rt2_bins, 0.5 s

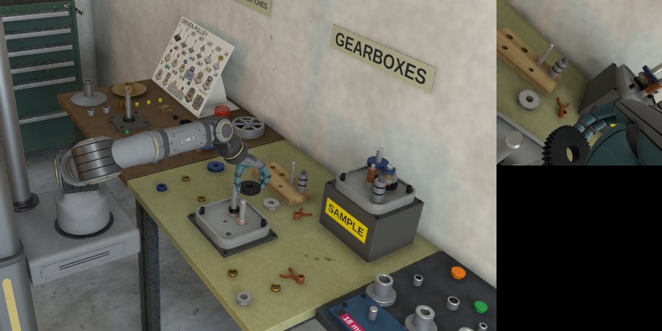R 456 -176 147, 0 0 -100, 99 -17 0, 50, tips 12 7 105, 20 69 105, 5 70 105. Base. Camera -259 -1198 947, 49 71 -51, 84 -53 6

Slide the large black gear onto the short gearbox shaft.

0 121 135 115 125 129 129 143 128 128 128 128 128 128 128 128 128 128 128 128
